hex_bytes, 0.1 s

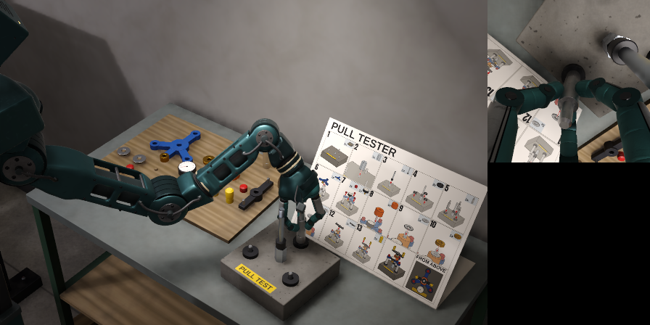R 125 1145 1264, 11 99 -2, -87 11 49, 16, tips 0 -15 152, 15 9 152, -14 8 152. Base. Camera 1271, -1 61 79, 100 1 0

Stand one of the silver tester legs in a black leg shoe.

800800800800800800DFE8007F38058068108057F9811806800800800
